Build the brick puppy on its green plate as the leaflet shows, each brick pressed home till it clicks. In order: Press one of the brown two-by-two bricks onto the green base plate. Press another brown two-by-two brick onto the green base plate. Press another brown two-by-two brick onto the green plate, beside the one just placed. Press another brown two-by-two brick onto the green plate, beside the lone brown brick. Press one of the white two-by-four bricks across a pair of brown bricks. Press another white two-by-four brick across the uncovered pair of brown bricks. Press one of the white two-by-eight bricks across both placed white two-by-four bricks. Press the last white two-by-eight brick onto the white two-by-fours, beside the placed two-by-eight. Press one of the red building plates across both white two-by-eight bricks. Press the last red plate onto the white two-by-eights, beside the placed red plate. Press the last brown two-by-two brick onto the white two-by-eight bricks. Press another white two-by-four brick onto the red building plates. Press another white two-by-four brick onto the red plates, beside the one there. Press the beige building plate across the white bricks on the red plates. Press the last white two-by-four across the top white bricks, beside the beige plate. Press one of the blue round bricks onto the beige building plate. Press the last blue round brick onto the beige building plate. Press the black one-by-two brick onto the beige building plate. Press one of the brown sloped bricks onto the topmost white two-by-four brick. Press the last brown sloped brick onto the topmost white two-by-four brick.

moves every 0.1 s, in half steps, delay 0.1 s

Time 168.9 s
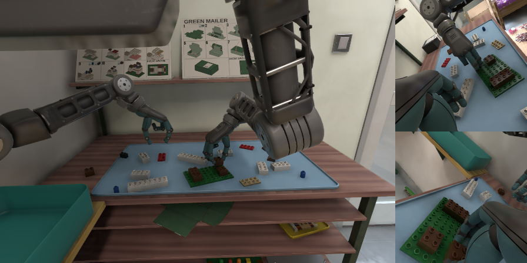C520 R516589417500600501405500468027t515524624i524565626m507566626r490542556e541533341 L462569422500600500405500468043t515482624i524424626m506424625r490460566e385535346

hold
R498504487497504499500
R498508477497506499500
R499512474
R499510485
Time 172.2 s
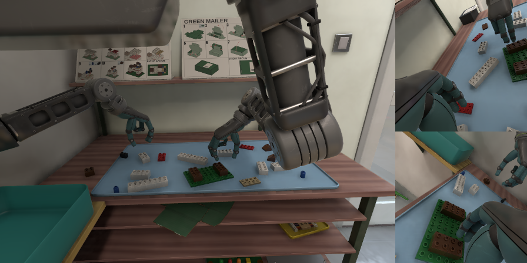C520 R526584413500600500400500500050t515515624i523579626m506579625r490540566e544534330 L446569421500600500430500429043t515482624i524424626m506424625r490460566e373536335

R568498503500556500500
R565500502500556500500 L500500500
R565502502500556500500
R564502500500556500500
R565502502500556500500
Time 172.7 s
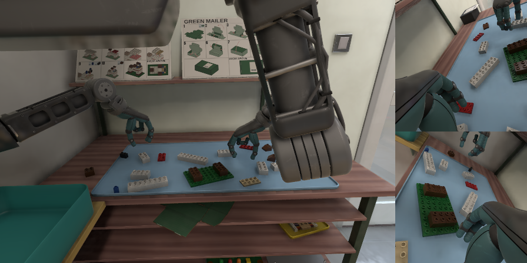C520 R543584413499600499412500548050t515515624i523579626m506579625r490540566e541535321 L446569421500600500430500429043t515482624i524424626m506424625r490460566e373536335

R565502502500556500500e476506478
R565502502500556500500e474506484
R564502500500556500500e482502482
R565502502499554498500e502496477
R567502501499554498500e501498479
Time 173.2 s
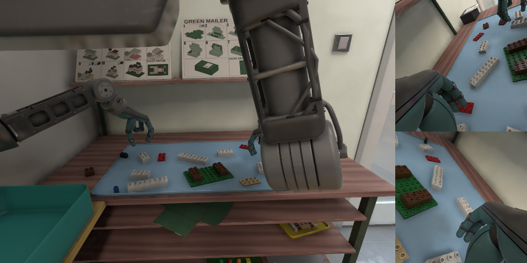C520 R558584414499600499441500581050t515515624i523579626m506579625r490540566e537536317 L446569421500600500430500429043t515482624i524424626m506424625r490460566e374536335

R565502502502554499500e504498480
R556502502502550499500e505496482
R547502501500542500500e503496488
R538504501500532500500e496500497
R528508502500524500500e502498495
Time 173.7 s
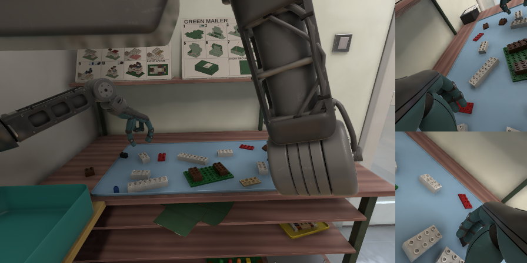C520 R573585414499600500482500598050t515515624i523579626m506579625r490540566e537535313 L446569421500600500430500429043t515482624i524424626m506424625r490460566e374536335

R515510499500514500500e511496490
R508508498e515494490
Re510496493
hold
hold
